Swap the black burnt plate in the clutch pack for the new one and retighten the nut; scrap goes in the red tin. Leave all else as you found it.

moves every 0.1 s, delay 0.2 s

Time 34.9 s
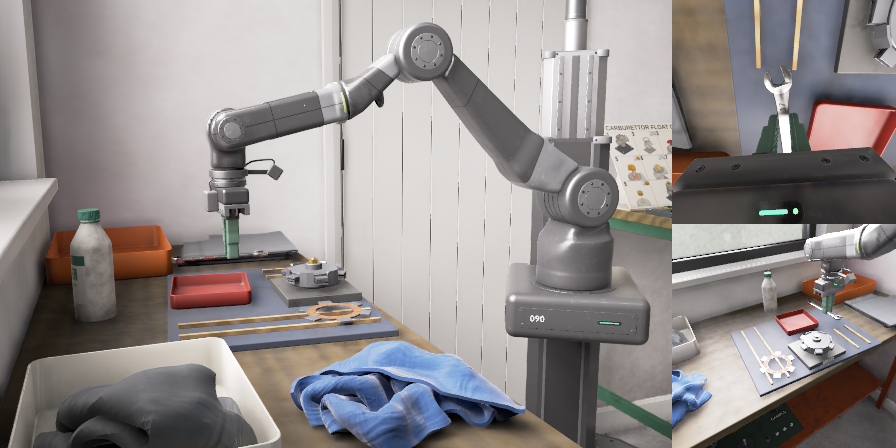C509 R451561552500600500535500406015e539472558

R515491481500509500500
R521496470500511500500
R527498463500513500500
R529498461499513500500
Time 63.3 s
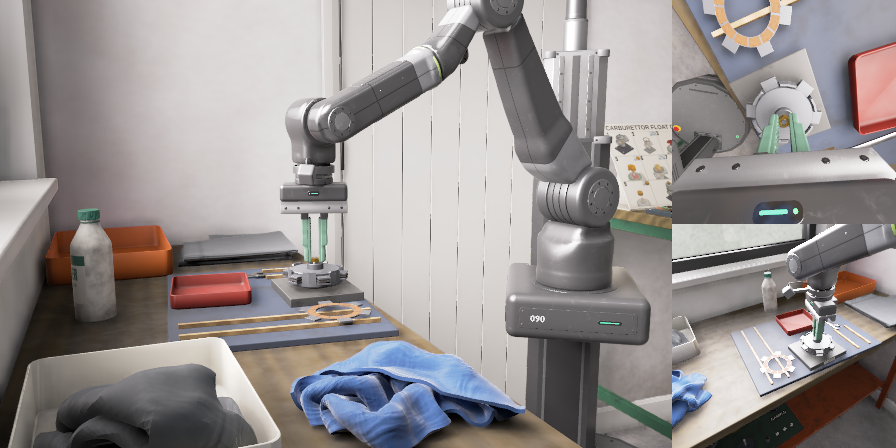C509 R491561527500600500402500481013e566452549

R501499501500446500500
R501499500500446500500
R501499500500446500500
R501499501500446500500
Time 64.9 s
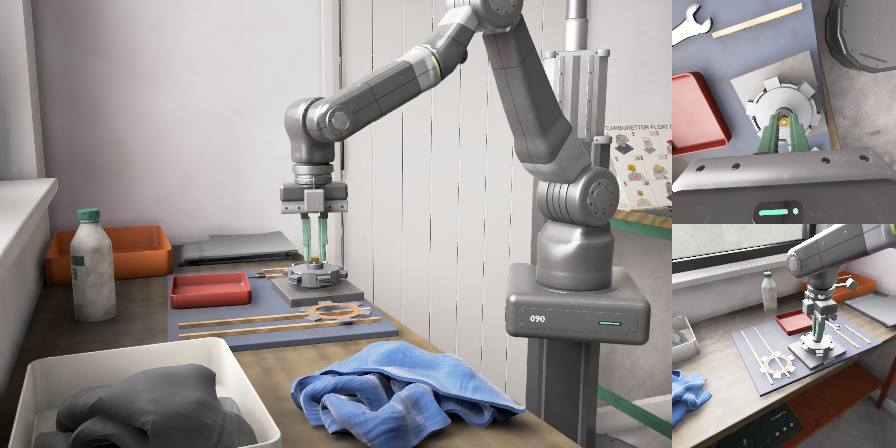C509 R491561527501600500596500527013e566452549

R501499501500446500500
R501499501500446500500
R501499501500446500500
R501499501500446500500
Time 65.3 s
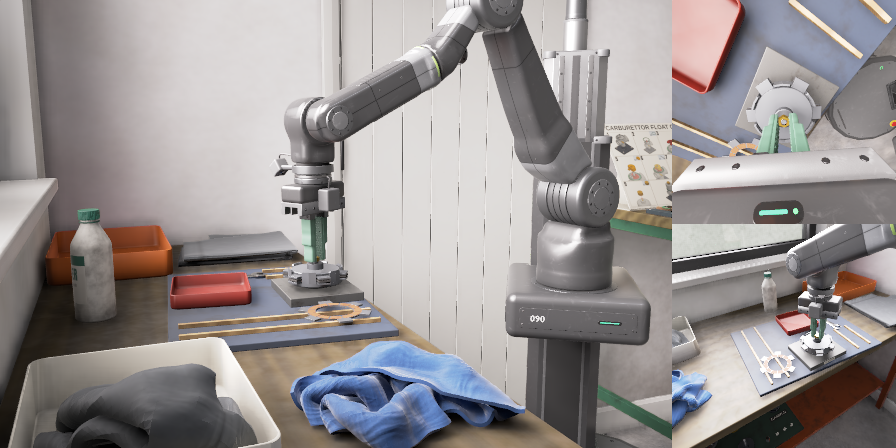C509 R491561527501600500547499588013e566452549

R501499501500450500510
R501499501499469500509
R501499501499489500500
hold
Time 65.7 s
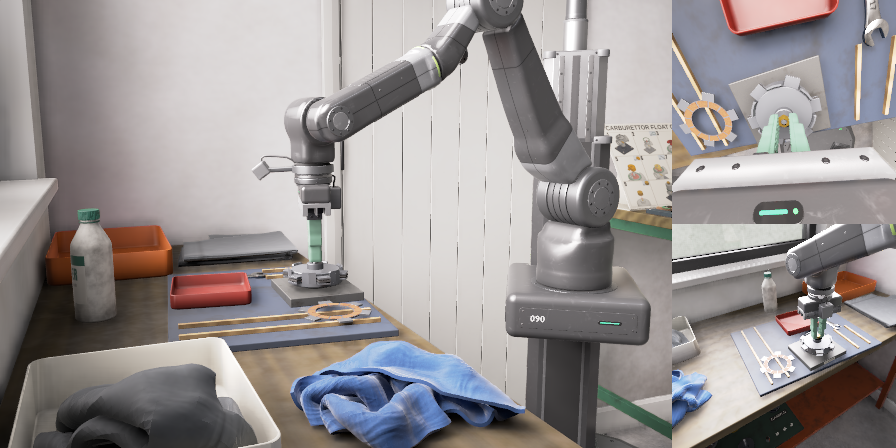C509 R491561527500600501475499597013e566452549

hold
hold
hold
hold
R501499500500522501500
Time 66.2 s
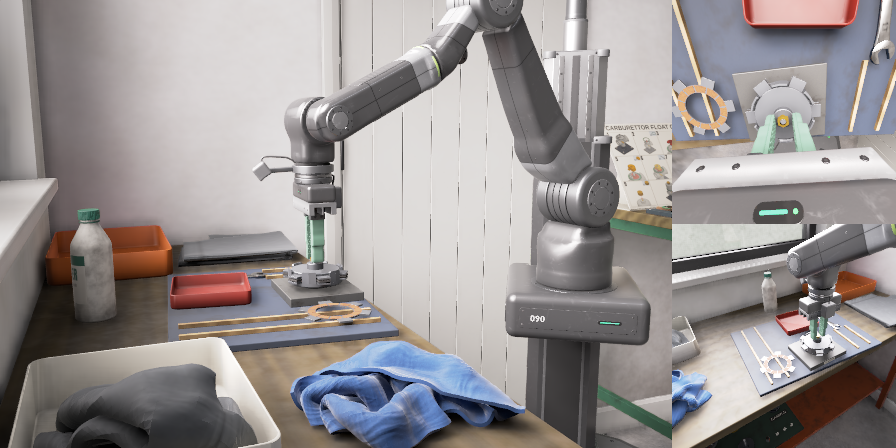C509 R491561527501600500471500596022e566452549

R501499500500545501500
R501499500500553500500
R501499500500553500500
R501499501500554500500
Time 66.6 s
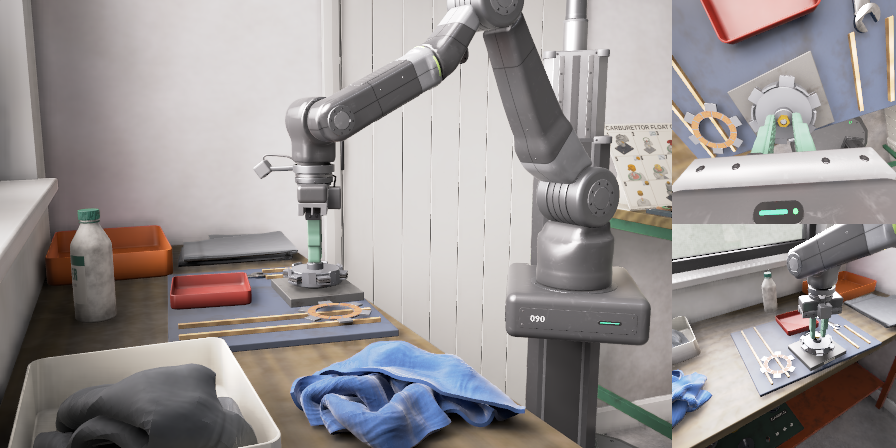C509 R491561527500600500523500597022e566452549

R501499501500554500500
R501500500500554500500
R501500500500554500500
R501499500500554500500
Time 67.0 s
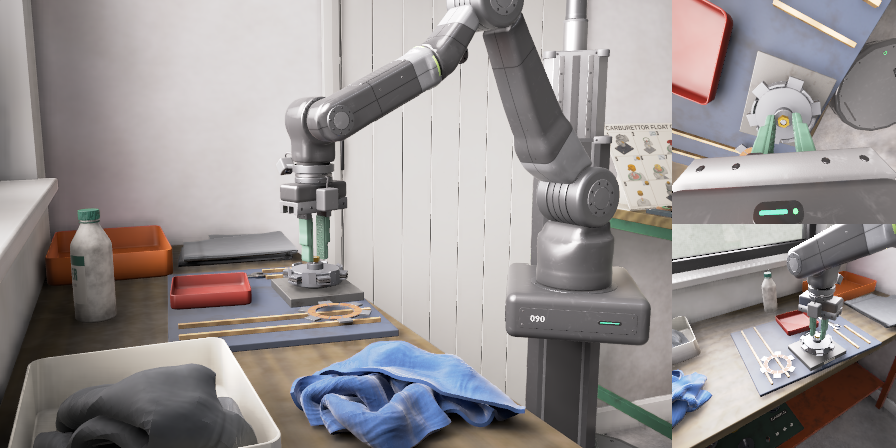C509 R491561527500600500586500551022e566452549

R501499501500554500500
R501499500500553500500
R501499500500553500500
R501499500500554500500
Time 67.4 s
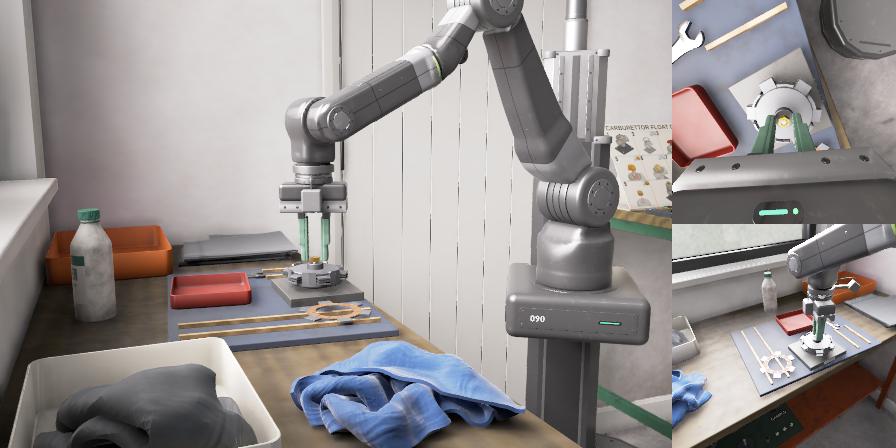C509 R491561527500600500596500474022e566452549

R501499501500554500500
R501499501500554500500
R501499500500554500500
R501499500500554500500
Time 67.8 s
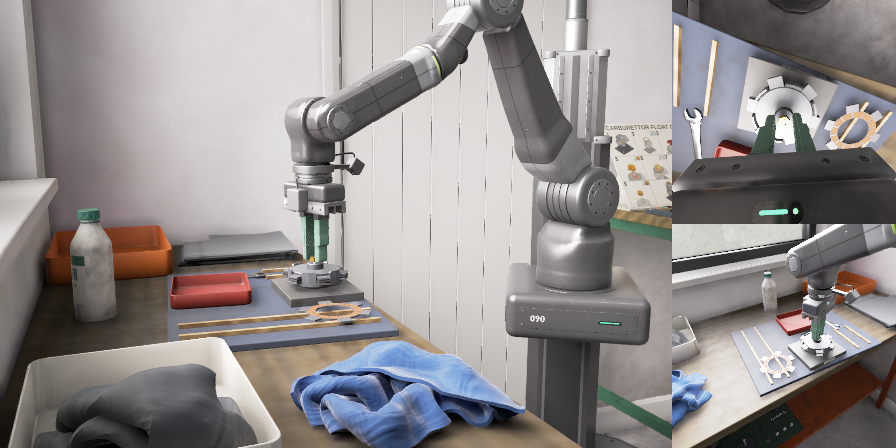C509 R491561527500600500548500412022e566452549

R501499500500554500500
R501499501500554501500
R501500501500553501500
R501499500499553500500
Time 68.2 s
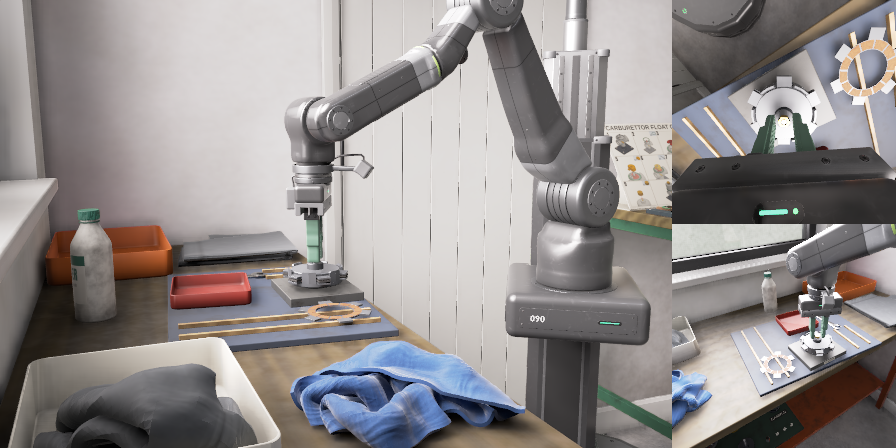C509 R491561527500600500469500405022e566452549

R501499500499554500500
R501499501500554500500
R501499501500554500500
R501499500500554500500
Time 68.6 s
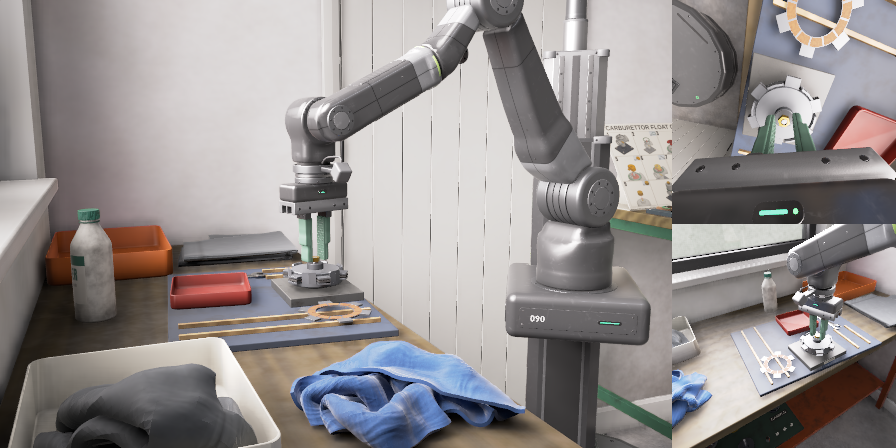C509 R491561527500600500410500456022e566452549

R501499500500550500500
R501500500500531500500
R501500501500511500500
R501499501
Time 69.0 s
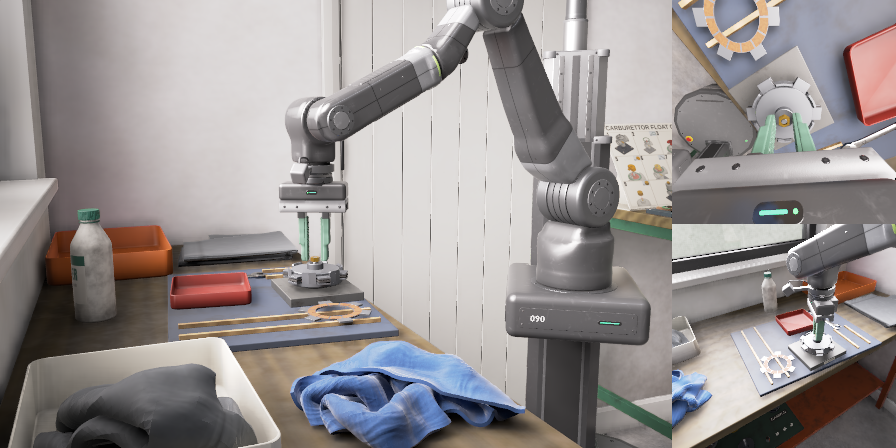C509 R491561527500600500402500521022e566452549

R501499500500500500478
hold
R501499500
hold
hold
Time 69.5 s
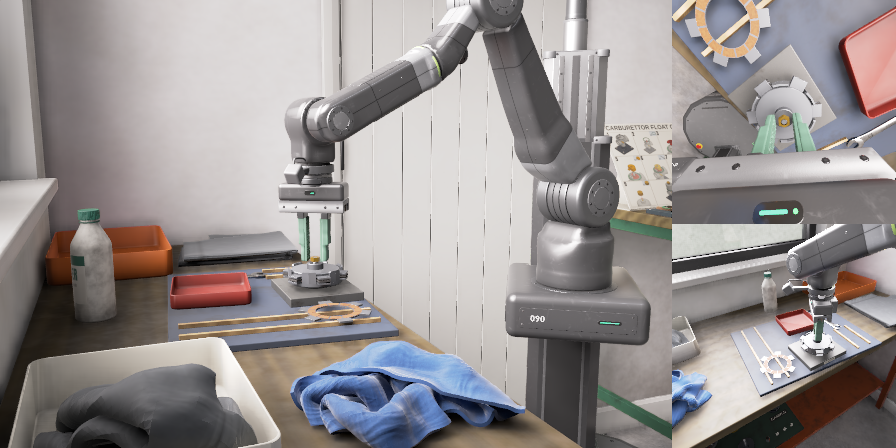C509 R491561527500600500403500523015e566452549

hold
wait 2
R501499501500478501500
R501499501500455501500
R501498501500447500500
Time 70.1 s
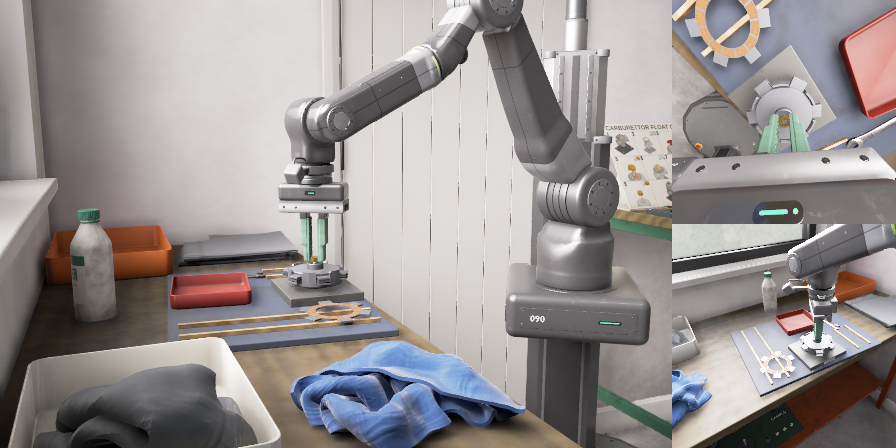C509 R491561527500600500401500510013e566452549

R501498501500447500500
R501498501500446500500
R501498500500446500500
R501498500500446500500
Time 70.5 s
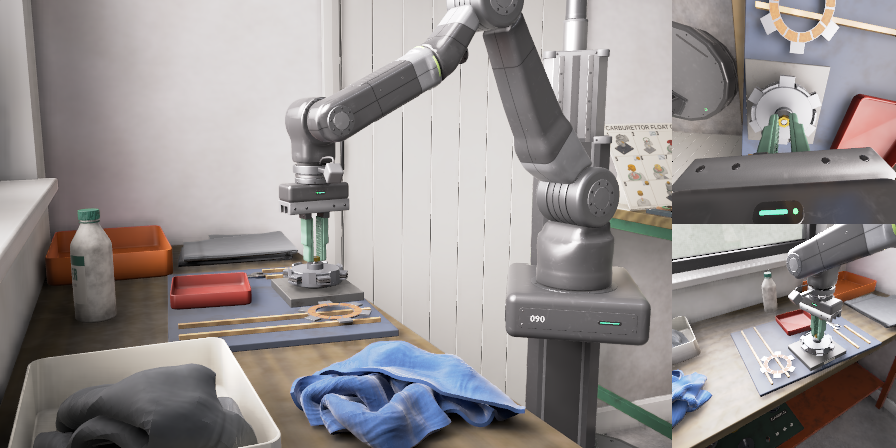C509 R491561527500600500423500436013e566452549

R501498500500446500500
R501498501500447500500
R501498501500447500500
R501498501500446500500
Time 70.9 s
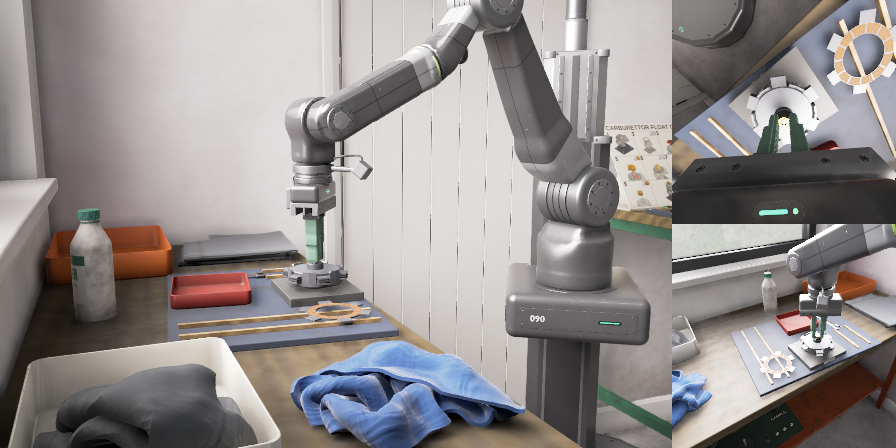C509 R491561527500600500493500400013e566452549

R501498501500446500500
R501498501500446500500
R501498501500446500500
R501497501500446500500
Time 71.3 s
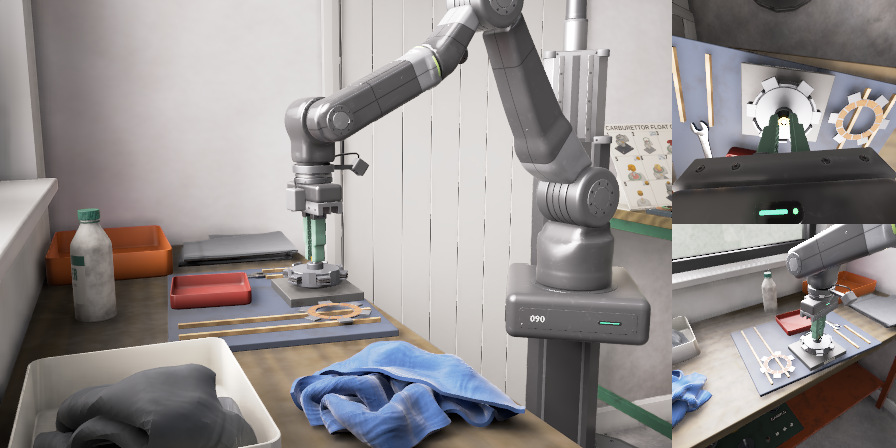C509 R491561527500600500567500426013e566452549

R501497501500447500500
R501497501500447500500
R501497501500446500500
R501497501500446500500
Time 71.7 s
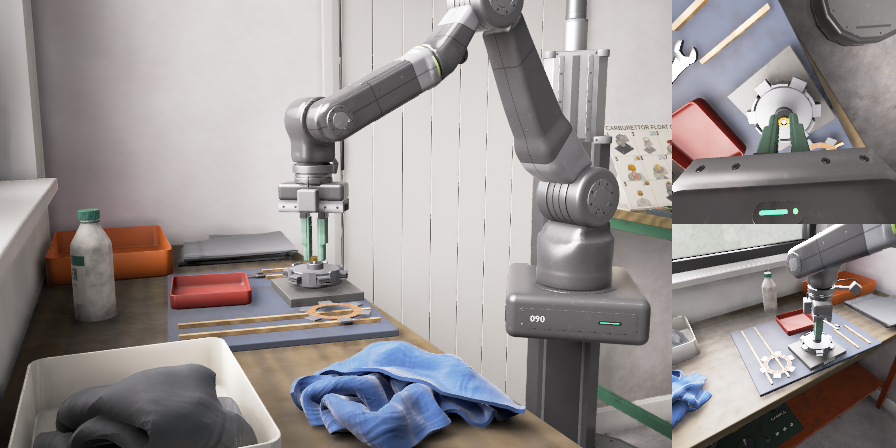C509 R491561527500600500600500497013e566452549

R501497501500446500500
R501497501500446500500
R501497501500446500500
R501497501500447500500
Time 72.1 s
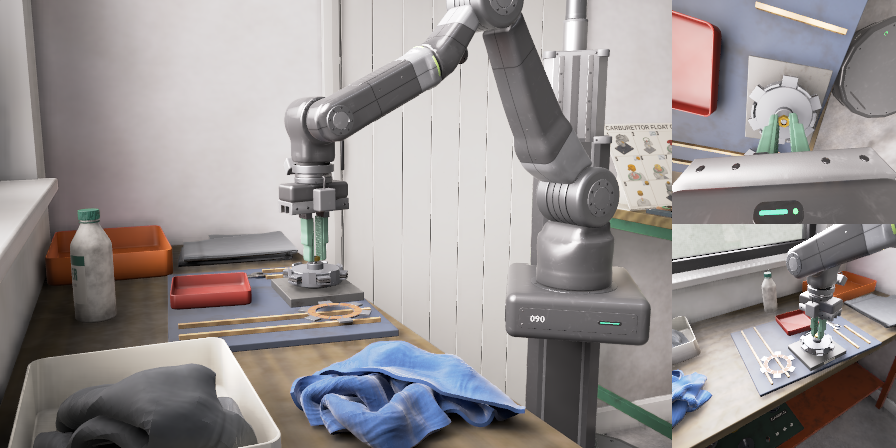C509 R491561527500600500571500570013e566452549

R501497501500447500500
R501497501500446500500
R501497501500450500500
R501497501500468500500
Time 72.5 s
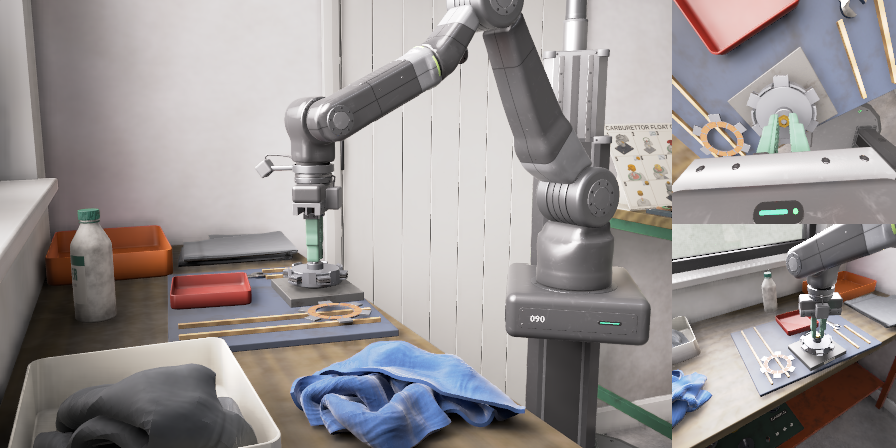C509 R491560527500600500499500600013e566452549

hold
hold
hold
R501498501
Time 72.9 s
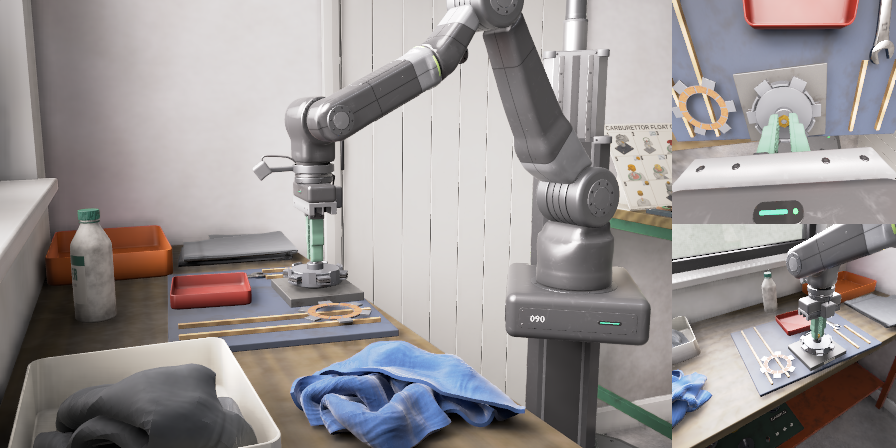C509 R491560527500600500472500596013e566452549

R501499501500500500510
R501499501500500500509
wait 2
R501499500500504500500
R501499500500522500500
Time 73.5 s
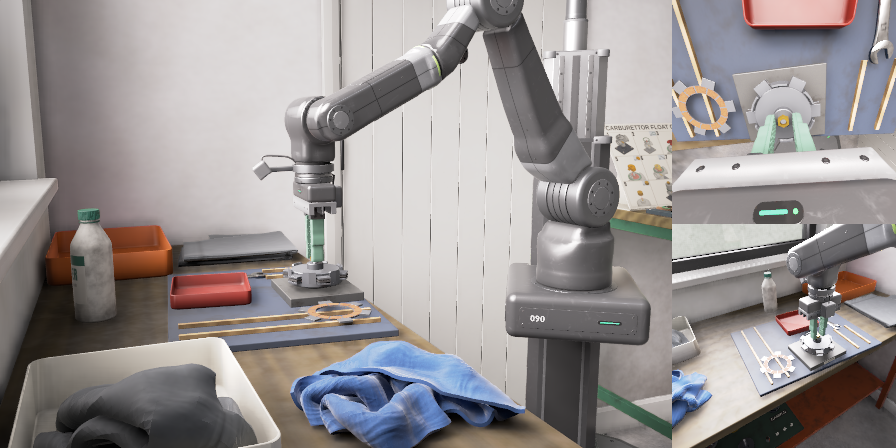C509 R491560527500600500472500596022e566452549

R501499500500542500500
R501500500500552500500
R501500500500554500500
R501499500500554500500
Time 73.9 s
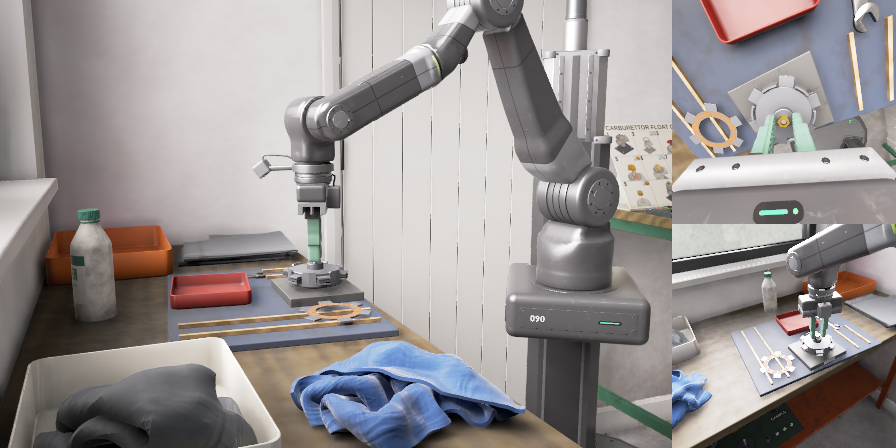C509 R491560527500600500523500597022e566452549

R501499501500554500500
R501499501500554500500
R501499500500553500500
R501499500500553500500
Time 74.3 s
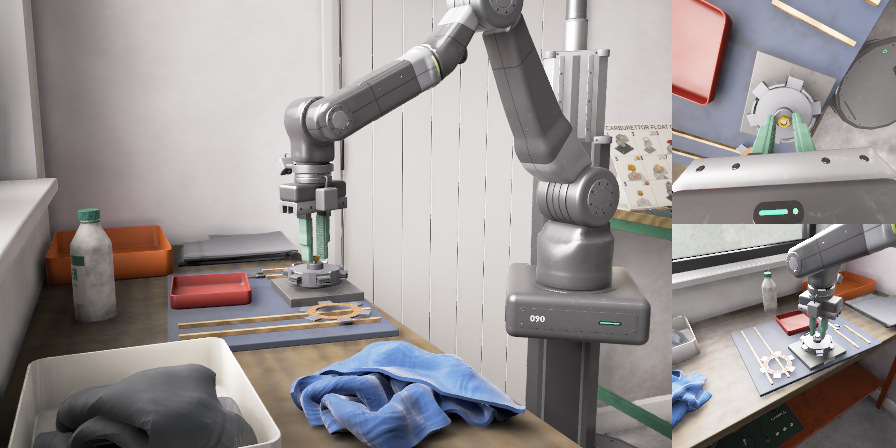C509 R491560527501600500586500550022e566452549

R501499500500554500500
R501499501500554500500
R501499500500554500500
R501499500500554500500
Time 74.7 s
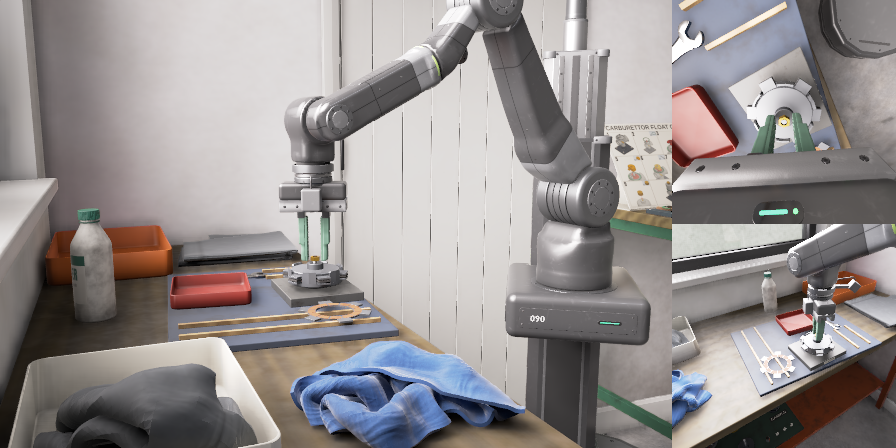C509 R491560527500600499596500473022e566452549

R501499500500554500500
R501499501500554500500
R501499501500553500500
R501499500500553500500
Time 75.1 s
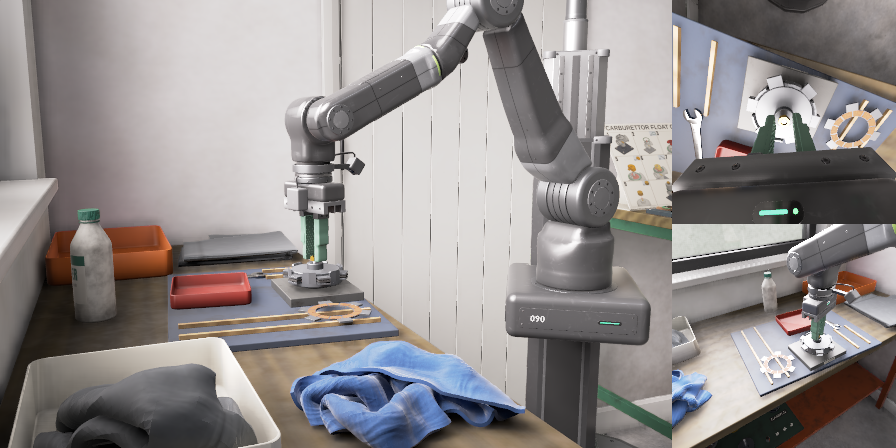C509 R491560527500600500547500412022e566452549

R501499500500554500500
R501499500500554500500
R501499501500554500500
R501499501500554500500
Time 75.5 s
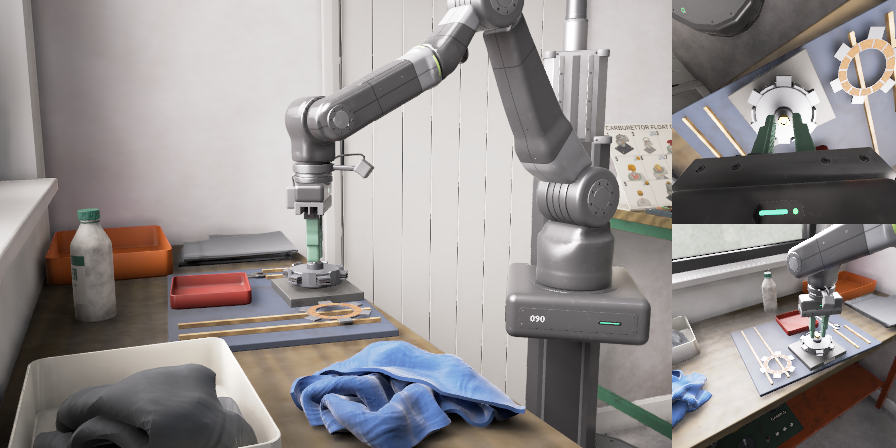C509 R491560527500600500469500405022e566452549

R501500501500554500500
R501500500500554500500
R501499500500554500500
R501499500500553501500
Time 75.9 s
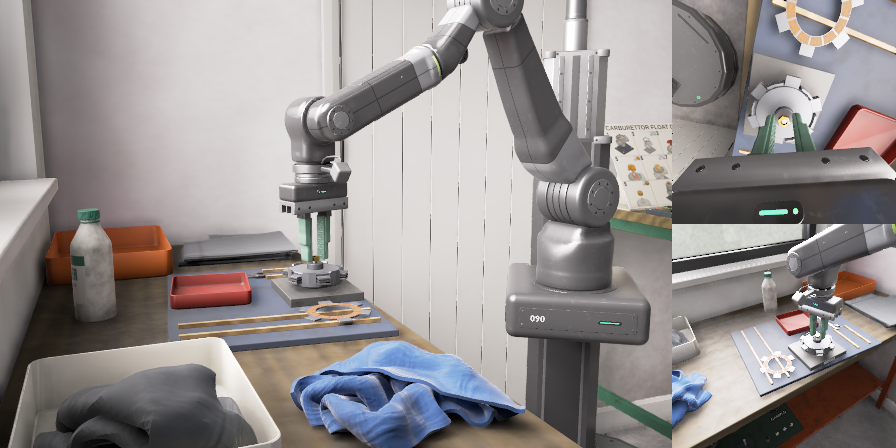C509 R491561527500600500410500457022e566452549

R501499501500550501500
R501499501500532500500
hold
R501499500
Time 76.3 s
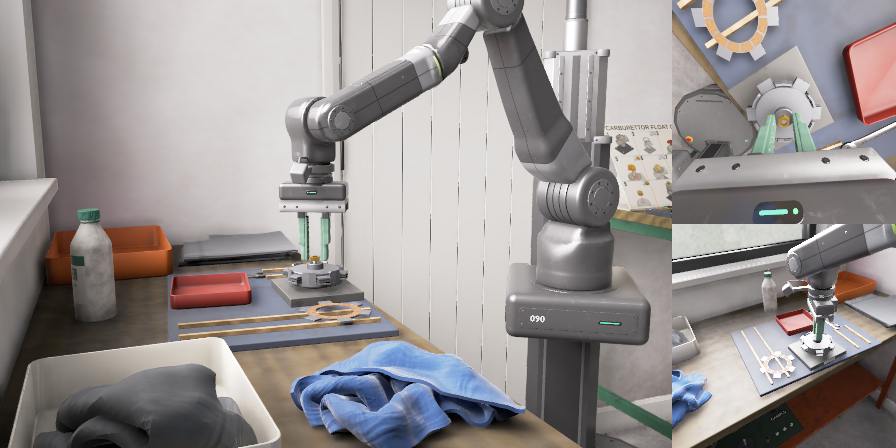C509 R491560527500600500402500522022e566452549

R501499500500500501478
hold
hold
hold
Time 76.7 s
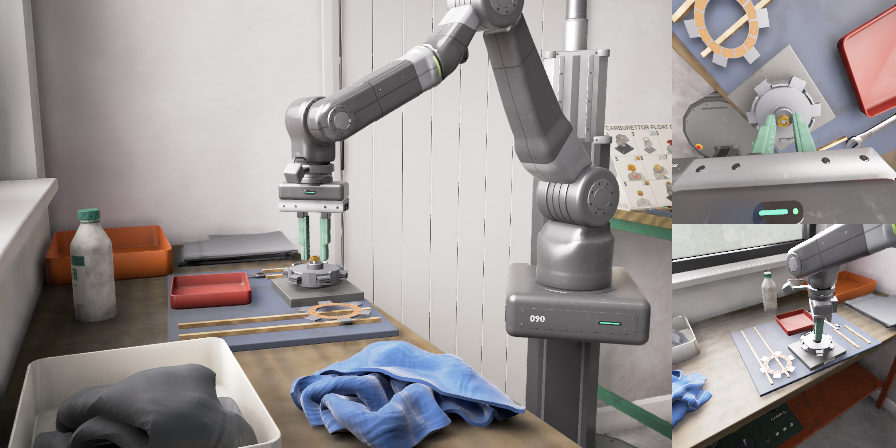C509 R491560527499600500403499524016e566452549

hold
hold
R501499500500477500500
R501499500500455500500
R501499500500447500500
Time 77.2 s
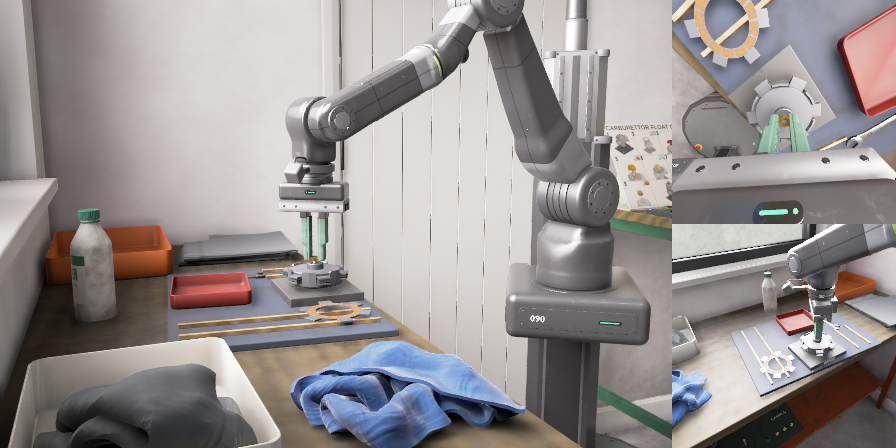C509 R491560527499600500401499511013e566452549

R501499500500447500500
R501499500500446500500
R501498500500446499500
R501498500500446499500
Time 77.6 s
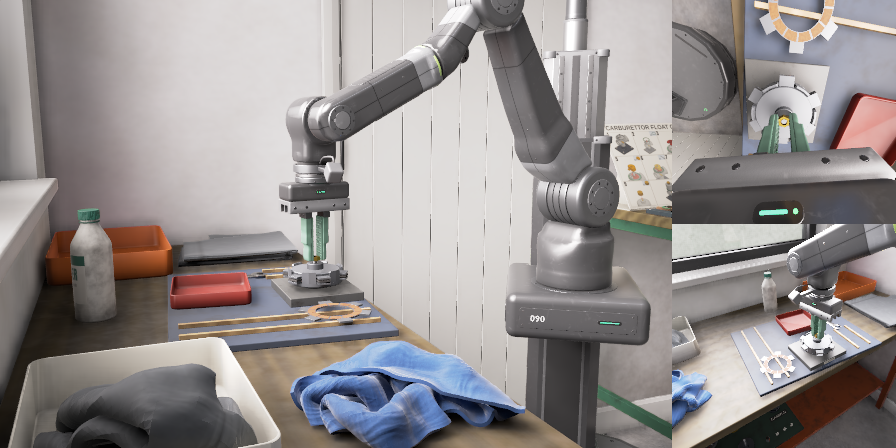C509 R491560527499600500423499436013e566451549

R501498500500446500500
R501498501500446500500
R501498501500446500500
R501498501500446500500
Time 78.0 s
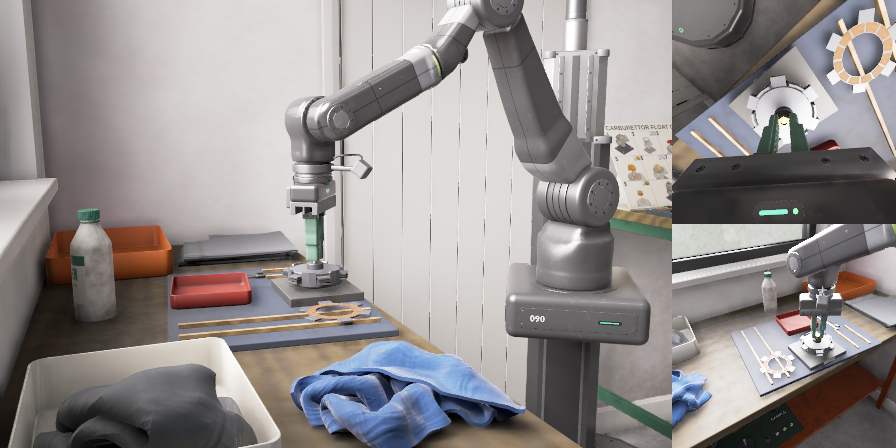C509 R491560527500600500493500400013e566452549

R501498501500446500500
R501498501500446500500
R501498501500446500500
R501498501500446500500
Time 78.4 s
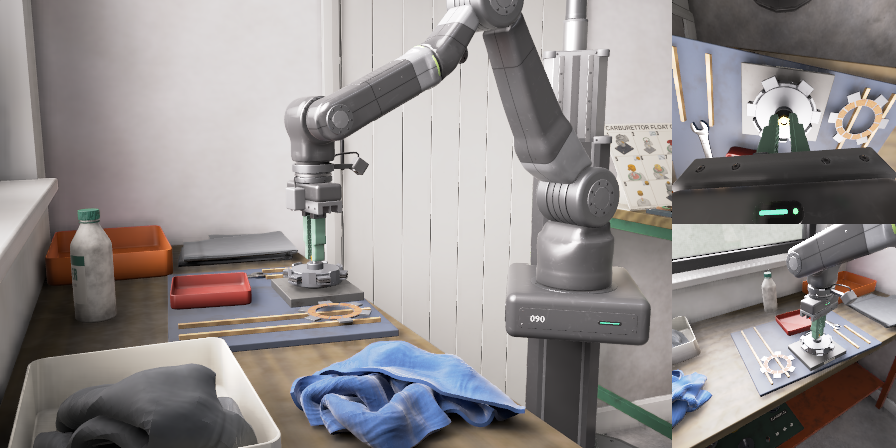C509 R491560527500600500567500426013e566452549

R501498501500446500500
R501498501500446500500
R501497501500446500500
R501497501500447500500
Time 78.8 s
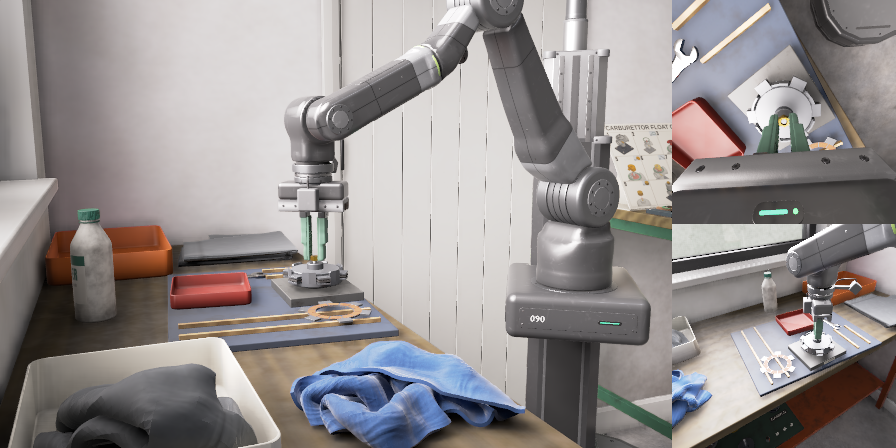C509 R491560527500600500600500498013e566452549

R501497501500447500500
R501497501500446500500
R501497501500446500500
R501497501500446500500
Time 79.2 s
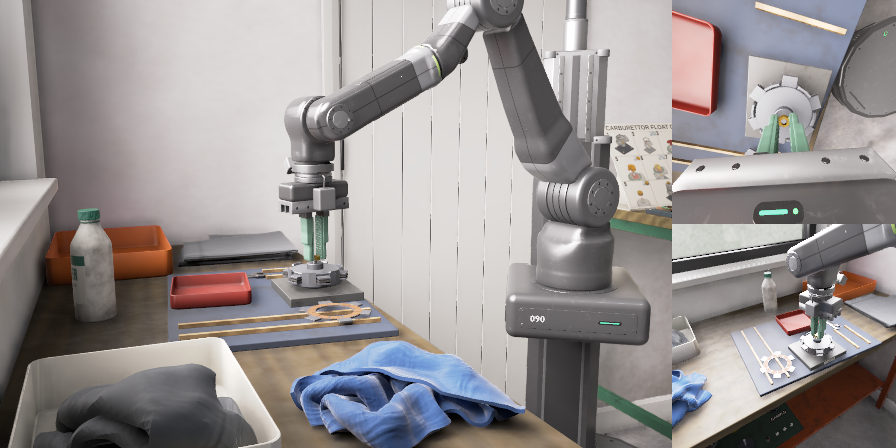C509 R491560527500600500571500570013e566452549

R501497501500446500500
R501497501500446500500
R501497501500450500500
R501497501500468500500
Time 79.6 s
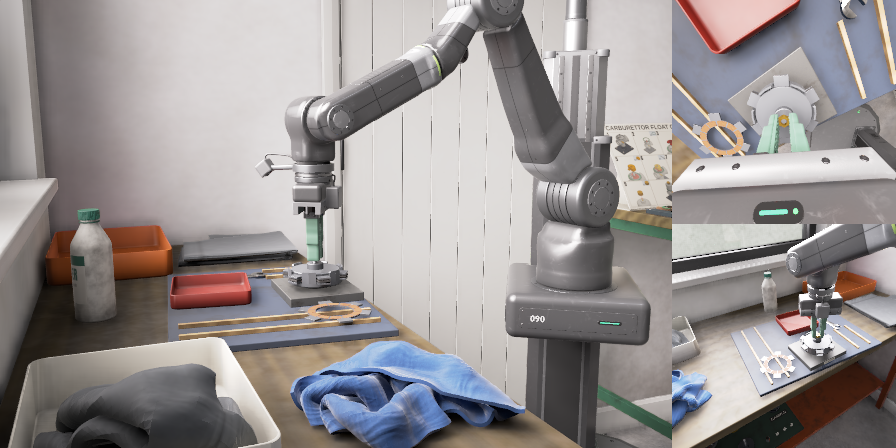C509 R491560527500600500499500600013e566452549

hold
hold
hold
R501498501
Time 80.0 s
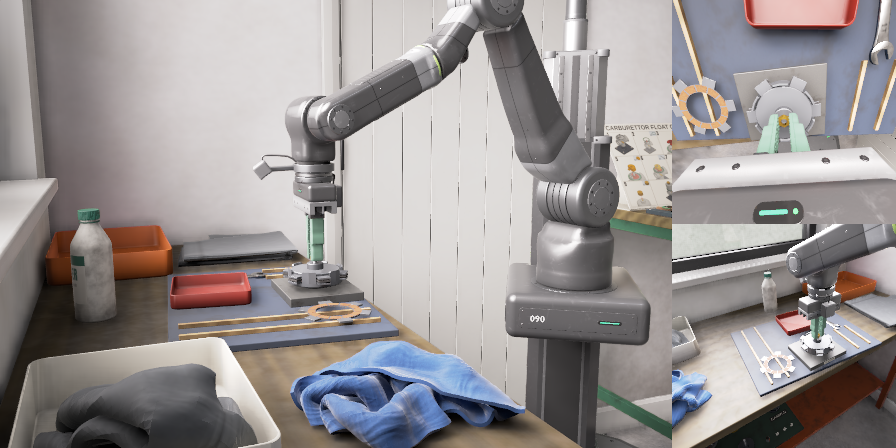C509 R491560527500600500471500596013e566451549

R501499501500500500510
R501499501500500500509
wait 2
R501499500500504500500
R501499500500522500500
R501500500500541500500
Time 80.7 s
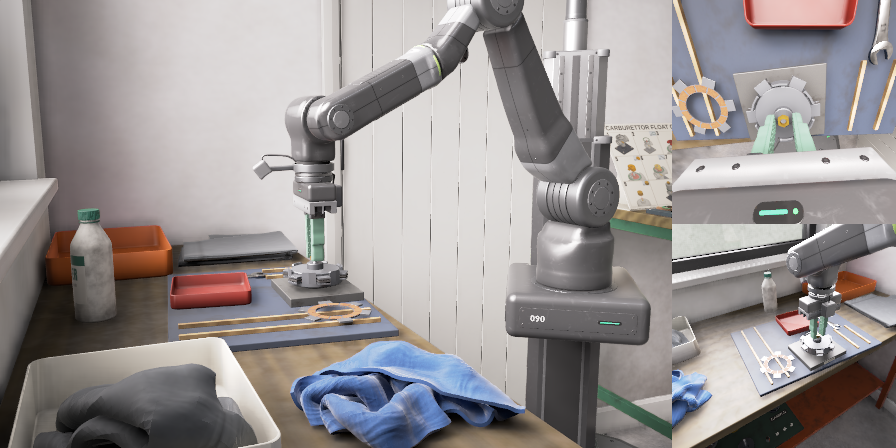C509 R491560527500600500471500596022e566452549

R501500500500550500500
R501499500500552500500
R501499501500553500500
R501499501500553500500
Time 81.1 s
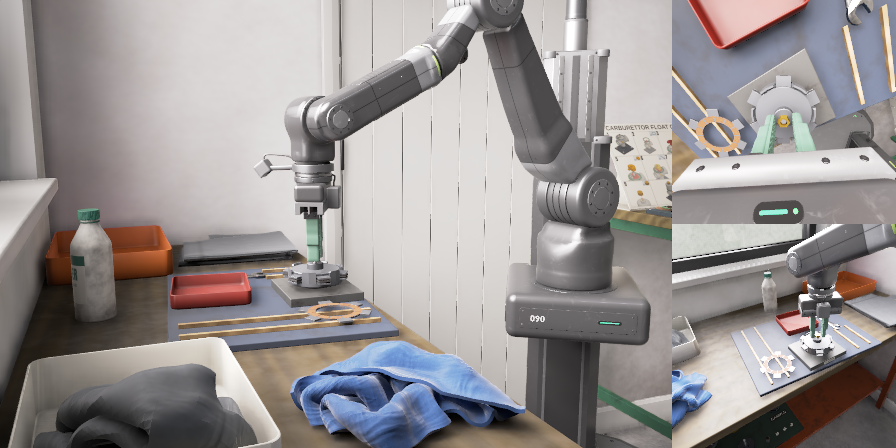C509 R491560527500600500531500595022e566452549

R501499500500552500500
R501499500500552500500
R501499500500552500500
R501499500500552500500
